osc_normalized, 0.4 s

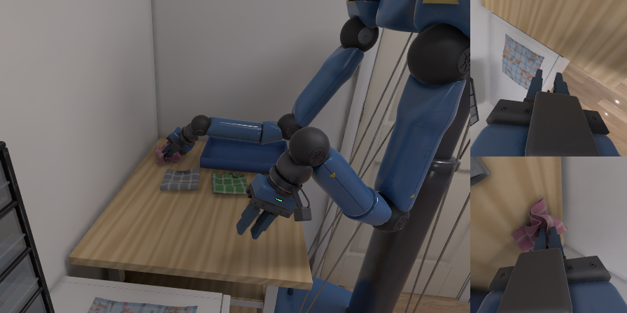R 713 -298 36, 63 -37 -68, 71 -6 70, 10. L 420 298 151, 43 0 -90, -89 -17 -43, 26. Base. Camera 480 828 583, -3 -90 -44, -100 0 6

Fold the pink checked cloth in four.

[0.002, 0.000, 0.002, -0.001, 0.003, -0.003, 0.86, 0.000, 0.000, 0.000, 0.000, 0.000, 0.000, 0.45, 0.000, 0.000, 0.000]
